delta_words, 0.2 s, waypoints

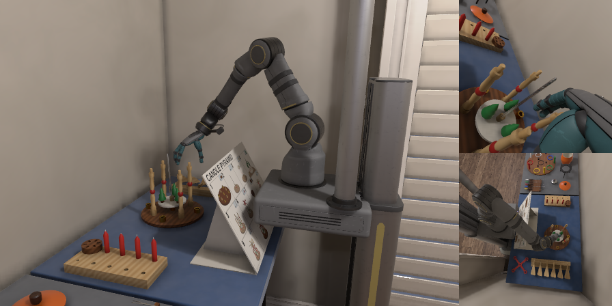R -147 341 1213, -3 100 0, -95 -3 -31, 78, tips 13 -4 104, 20 86 105, 5 86 105. Base. Camera 537, 0 25 97, 100 0 0

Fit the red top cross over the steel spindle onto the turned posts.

R right 24 up 32 away 17 close 22t500512500i500488500m500487500 B500500500
